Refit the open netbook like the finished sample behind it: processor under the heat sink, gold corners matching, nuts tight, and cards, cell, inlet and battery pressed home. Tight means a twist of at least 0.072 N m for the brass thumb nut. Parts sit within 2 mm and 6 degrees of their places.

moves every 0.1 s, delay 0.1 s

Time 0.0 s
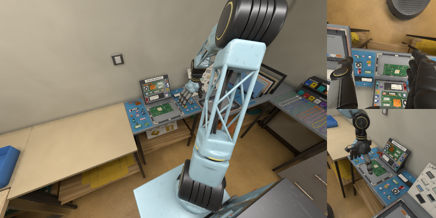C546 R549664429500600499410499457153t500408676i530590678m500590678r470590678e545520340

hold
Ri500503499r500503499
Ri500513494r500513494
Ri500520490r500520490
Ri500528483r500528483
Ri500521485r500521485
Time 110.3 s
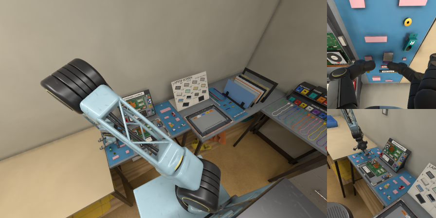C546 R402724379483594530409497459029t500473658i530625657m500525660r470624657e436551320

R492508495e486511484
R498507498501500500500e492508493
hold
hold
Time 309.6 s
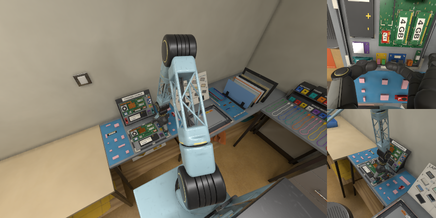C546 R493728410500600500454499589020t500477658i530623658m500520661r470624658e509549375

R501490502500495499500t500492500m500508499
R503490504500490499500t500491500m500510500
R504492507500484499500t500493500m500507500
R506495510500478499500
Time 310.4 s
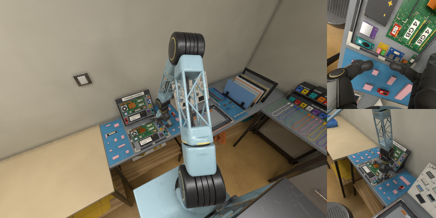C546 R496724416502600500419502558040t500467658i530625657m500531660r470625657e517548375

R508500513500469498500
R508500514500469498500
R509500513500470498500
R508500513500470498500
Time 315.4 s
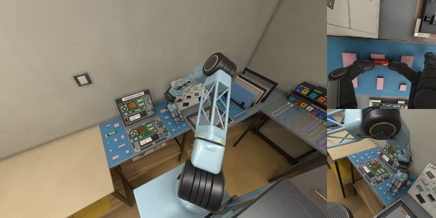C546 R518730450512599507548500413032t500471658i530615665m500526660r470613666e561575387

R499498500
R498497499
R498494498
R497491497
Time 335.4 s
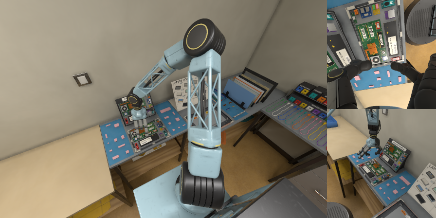C546 R453691393500600499521499402046t500464658i530625657m500533660r470622659e531540368

hold
hold
hold
hold
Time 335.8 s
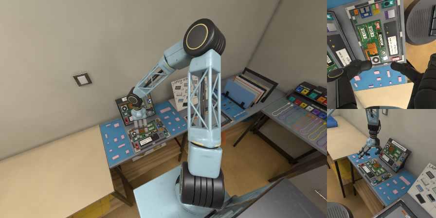C546 R453691393500600499521499402046t500464658i530625657m500533660r470622659e531540368

done
